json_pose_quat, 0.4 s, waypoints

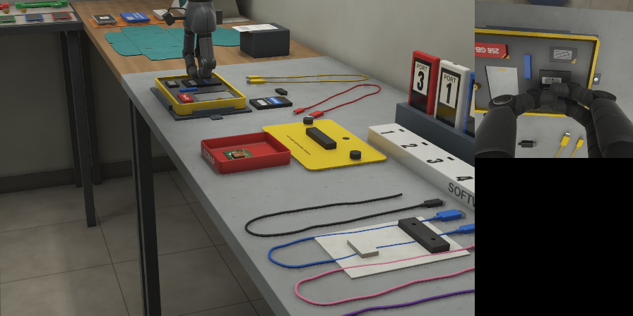R 637 -481 887, -1 0 -100, 71 70 0, 0, tips 0 -6 155, 15 2 157, -15 2 157. Base. Camera -636 -1196 1278, 83 41 -37, 44 -90 -1
{"arm": {"position": [0.637, -0.481, 0.887], "rotation": [0.005, -0.384, -0.923, 0.000], "gripper": 0.000, "thumb": [0.000, -0.006, 0.155], "index": [0.015, 0.002, 0.157], "middle": [-0.015, 0.002, 0.157]}, "base": [0.000, 0.000, 0.000]}

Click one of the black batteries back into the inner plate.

{"arm": {"position": [0.637, -0.481, 0.891], "rotation": [0.006, -0.384, -0.923, 0.000], "thumb": [0.000, -0.012, 0.157], "index": [0.015, 0.010, 0.160], "middle": [-0.015, 0.011, 0.160]}}
